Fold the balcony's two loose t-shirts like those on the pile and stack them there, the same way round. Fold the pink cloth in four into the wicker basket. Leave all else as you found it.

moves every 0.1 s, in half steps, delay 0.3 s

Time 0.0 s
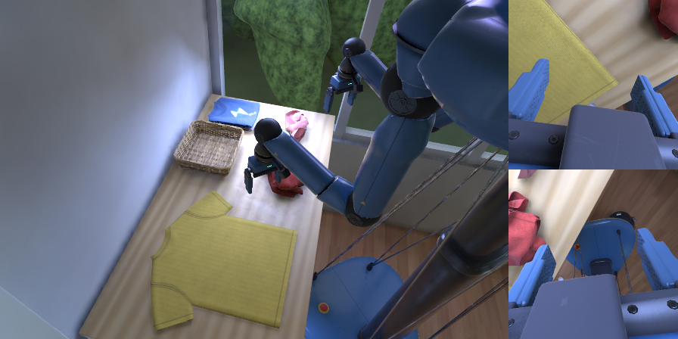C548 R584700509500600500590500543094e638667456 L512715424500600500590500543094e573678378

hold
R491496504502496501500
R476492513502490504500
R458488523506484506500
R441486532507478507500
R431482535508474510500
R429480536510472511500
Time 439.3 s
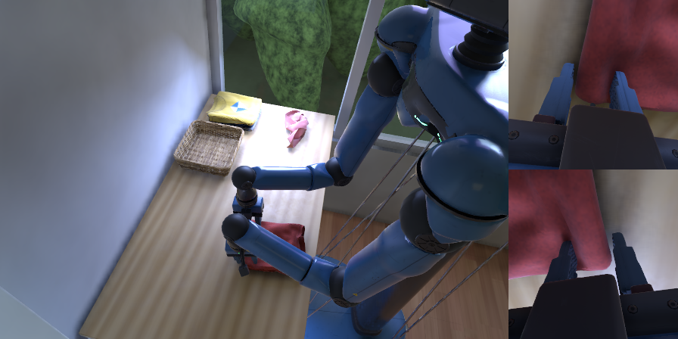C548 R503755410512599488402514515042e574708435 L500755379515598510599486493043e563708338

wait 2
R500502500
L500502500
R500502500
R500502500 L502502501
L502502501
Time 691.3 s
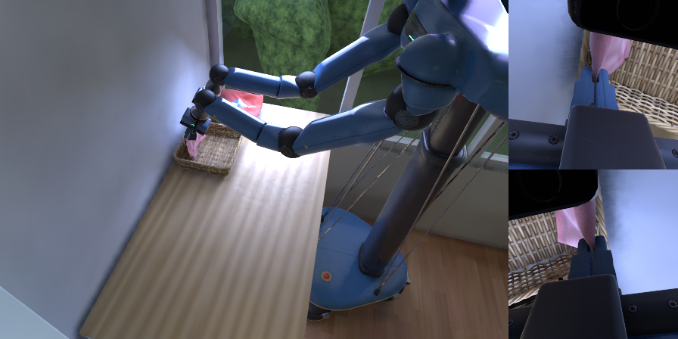C548 R447726515457590499412458522006e552679513 L441726492462590523588543479006e533680439

R525524494 L525524494
R523526493 L525524494503500499500
R523526493499500497500 L522526495501502498500
R522524495500500496500 L522524495499502497500
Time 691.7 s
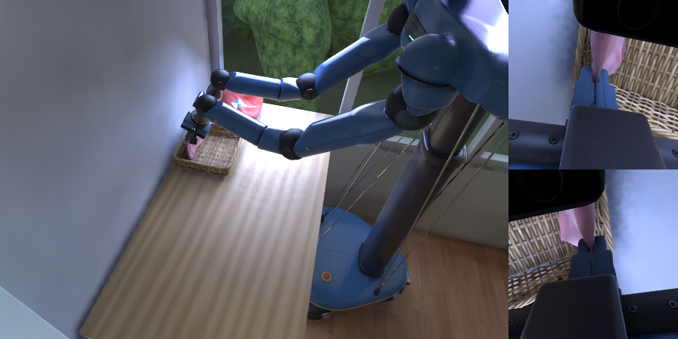C548 R449730515456590501413457522006e554682512 L443730491462589524587543479006e535683438

R522522495500500496500 L524522496499500494500
R522520495499500494500 L524522496499500494500
R524522496499500494500 L522522495499500494500
R524522496499500494500 L523522493499500494500
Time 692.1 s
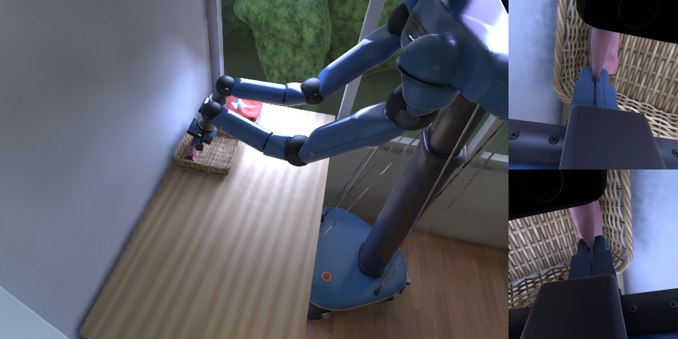C548 R454737513458591502412458522006e560686511 L448737490463590525588542478006e540688436

R523522493499500494500 L523522493499500494500
R523522493498500492500 L522522495499500494500
R524522496498500492500 L524522496498500492500
R524522496497500493500 L525522494498500492500
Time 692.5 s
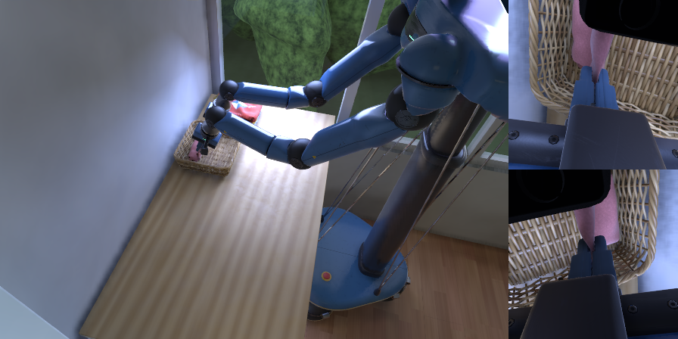C548 R459742512461592501410462522006e562689511 L453742488467591524590538478006e543690435

R523522493498500492500 L523522493498500492500
R523520493499500490500 L523520493498500492500
R519516495498500492500 L519516495498500492500
R514512497499500494500 L514512497499500494500
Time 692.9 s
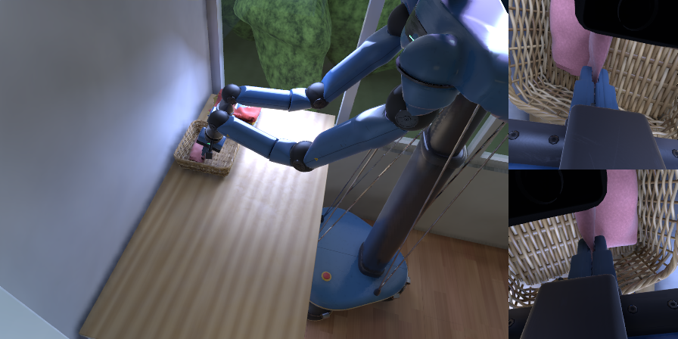C548 R464747511467594499408468523006e564690511 L459747487472593523592533477006e544691434

R507506500499500497500 L508506498499500497500
hold
hold
hold
